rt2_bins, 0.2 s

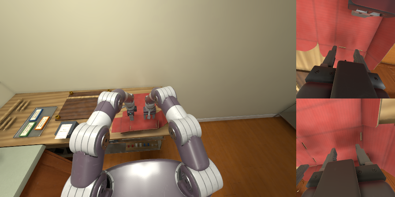R 524 -61 49, 0 3 -100, 1 -100 -3, 62. L 533 80 75, 1 0 -100, -100 -1 -1, 56. Base. Camera 22 -7 842, 67 -6 -74, -9 -100 0

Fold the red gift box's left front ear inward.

0 129 128 110 123 128 128 79 98 153 143 128 128 128 103 128 128 128
